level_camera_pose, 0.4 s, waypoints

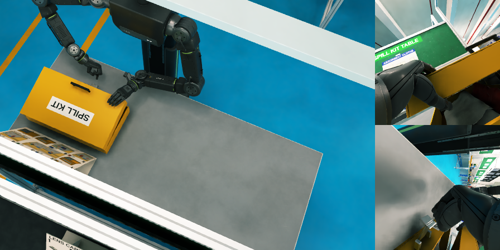R -393 1840 999, 10 72 -68, 95 14 29, 0, tips 18 37 68, 15 40 104, 5 36 63, -8 34 56, -19 32 51. L -283 1752 818, -66 48 -58, 21 86 47, 69, tips 13 3 105, 18 -78 106, 3 -78 105, -10 -76 102, -23 -76 91. Base. Camera 1894, 6 93 37, 100 -6 0
R402960500510572432595514529000t500500500i500500500m500500500r500500500l500500500 L429938455434548442521586547069t500500500i500500500m500500500r500500500l500500500 B500500500

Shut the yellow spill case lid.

Rm501501499 L430945457433543440519588543059t499493501i500501500l500497499
